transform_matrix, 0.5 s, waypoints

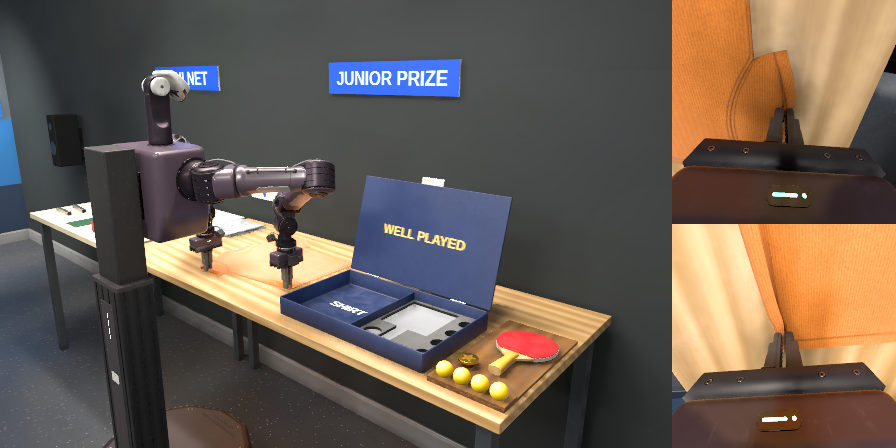R 355 -208 814, 0 0 -100, 100 1 0, 5. L 268 134 814, 0 0 -100, -100 0 0, 4. Base. Camera -780 -1523 1500, 70 67 -27, 69 -72 -1
right matrix: -0.006 1.000 0.001 0.355 1.000 0.006 0.001 -0.208 0.001 0.001 -1.000 0.814; gripper: 0.005
left matrix: -0.003 -1.000 0.003 0.268 -1.000 0.003 -0.003 0.134 0.003 -0.003 -1.000 0.814; gripper: 0.004
base: 0.000 0.000 0.000

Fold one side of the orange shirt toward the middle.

right matrix: -0.007 1.000 0.000 0.358 1.000 0.007 0.001 -0.208 0.001 0.000 -1.000 0.813; gripper: 0.000
left matrix: -0.001 -1.000 0.007 0.271 -1.000 0.001 -0.005 0.135 0.005 -0.007 -1.000 0.812; gripper: 0.006
